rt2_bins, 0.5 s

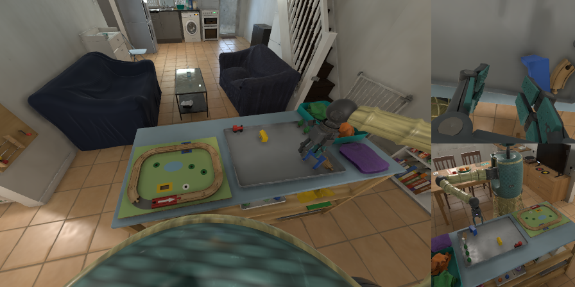R 602 -401 130, 0 1 -100, 10 -99 -1, 56. Base. Camera 130 6 662, 68 6 -74, 9 -100 0

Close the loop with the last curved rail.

0 156 29 127 128 128 110 128 128 128 128
